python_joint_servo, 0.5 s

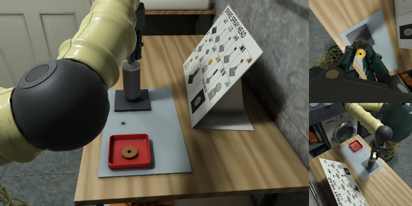R joints 111 5 95 86 -70 -97 -142, 642 243 187, 0 1 -100, 71 -70 -1, 25. Torso joints 424. Camera 644 -502 540, 8 80 -59, 100 -9 2
arm.servo_j([1.934, 0.079, 1.661, 1.500, -1.215, -1.699, -2.473])
arm.gripper.move(0.025)
torso.move(0.424)

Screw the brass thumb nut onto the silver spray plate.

arm.servo_j([1.927, 0.081, 1.649, 1.509, -1.221, -1.685, -2.470])
arm.gripper.move(0.021)
